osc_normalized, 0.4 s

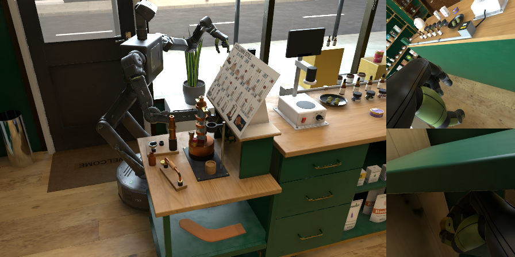R 639 -265 44, 47 -42 -78, 73 68 8, 11, tips 16 29 124, 15 65 125, 6 45 62, -10 42 56, -22 41 51. L 470 305 383, 17 -3 -98, -97 17 -18, 31, tips 15 -15 124, 15 -78 125, 6 -43 74, -10 -40 66, -21 -39 59. Base. Camera 852 -1899 1074, -23 83 -50, 97 26 -1

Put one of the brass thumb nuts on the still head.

[-0.257, -0.093, 0.053, 0.148, 0.013, -0.325, 1.00, -0.009, 0.000, 0.005, 0.000, 0.000, 0.000, 0.000, 0.000, 0.000, 0.000, 0.000, 0.000, 0.000, 0.000, 0.000, 0.000, 0.000, 0.000, 0.000, 0.000, 0.000, 0.36, 0.000, 0.000, 0.000, 0.000, 0.000, 0.000, 0.000, 0.000, 0.000, 0.000, 0.000, 0.000, 0.000, 0.000, 0.000, 0.000, 0.000, 0.000]
